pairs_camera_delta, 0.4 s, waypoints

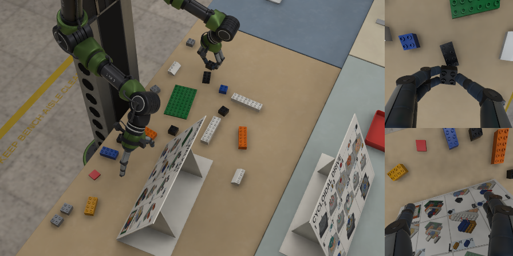R -190 99 1613, -2 58 82, 57 -67 48, 126, tips 0 -75 146, 12 74 147, -12 74 147. L 76 -274 1999, 1 59 81, -85 -42 32, 25, tips 0 20 144, 12 -22 146, -12 -22 146. Base. Camera 1536, 2 -58 -82

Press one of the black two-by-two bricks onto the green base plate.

R: position x=+0 y=+0 z=+0 middle middle_x=+0 middle_y=+0 middle_z=+0 | L: position x=-22 y=+31 z=-26 rotation rx=-5.8 ry=+27.5 rz=+38.2 grip=-15 thumb thumb_x=+0 thumb_y=-29 thumb_z=-15 index index_x=+0 index_y=+27 index_z=-11 middle middle_x=+0 middle_y=+27 middle_z=-11 | base forward=+0 left=+0 turn_left=+0.0
